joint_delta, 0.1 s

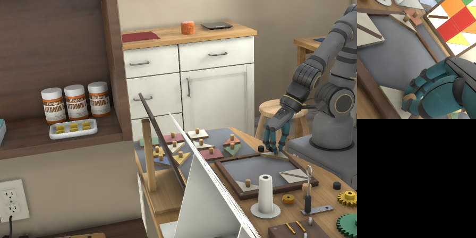R joints 10 -19 33 134 -9 26 30, 395 133 34, 3 1 -100, 100 2 3, 6, tips 13 30 105, 20 49 106, 5 49 105. Torso joints 356. Base. Camera 1101 1042 568, -38 -85 -35, -90 43 -7

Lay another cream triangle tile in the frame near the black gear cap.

R500500500502500498500502t500499500i500502500m500501500
